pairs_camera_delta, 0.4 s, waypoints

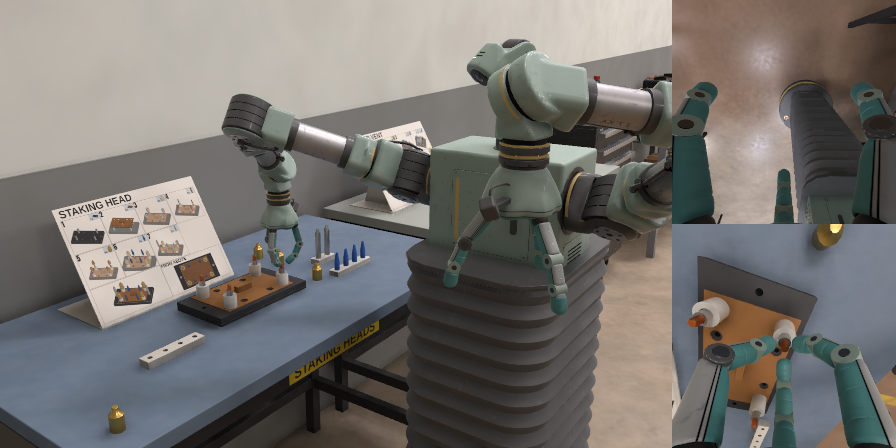R -141 90 1757, 2 95 30, 63 22 -74, 22, tips 0 -19 146, 16 9 146, -16 9 146. L 230 71 877, 2 95 30, -99 -2 14, 142, tips 0 82 147, 71 -41 147, -71 -41 147. Base. Camera 698, -2 -95 -30

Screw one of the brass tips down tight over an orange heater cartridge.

R: position x=-17 y=-48 z=+140 rotation rx=-0.5 ry=+0.0 rz=+0.0 grip=+19 thumb thumb_x=+0 thumb_y=-9 thumb_z=+0 index index_x=+8 index_y=+5 index_z=+1 middle middle_x=-9 middle_y=+5 middle_z=+0 | L: position x=+0 y=+0 z=+0 rotation rx=+0.0 ry=+0.0 rz=+0.1 | base forward=+0 left=+0 turn_left=+0.0
